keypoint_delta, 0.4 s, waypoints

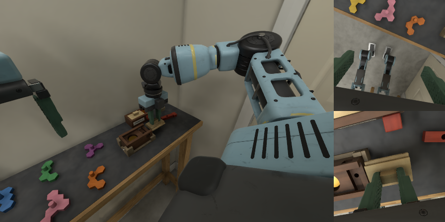R -51 331 429, 0 100 0, 72 0 69, 25. L -218 143 111, 0 100 0, 58 0 81, 110. Base. Camera 394, 0 55 83, 100 0 0

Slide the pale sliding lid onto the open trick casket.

R494500494509500509491500492 L500500500500500500500500500 B500500500
